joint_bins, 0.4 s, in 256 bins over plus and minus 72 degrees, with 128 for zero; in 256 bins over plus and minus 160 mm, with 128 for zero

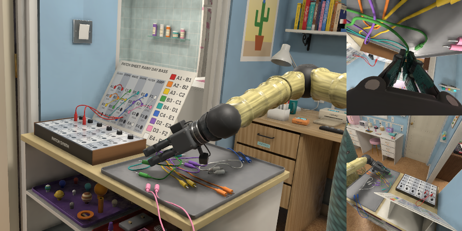R joints 92 34 78 131 28 74 89, 670 62 882, 76 30 -57, -36 93 0, 5. Torso joints 536. Base. Camera -20 678 1217, 69 -68 -23, -69 -72 8

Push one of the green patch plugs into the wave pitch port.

144 130 129 105 192 98 66 0 128 128 128 128
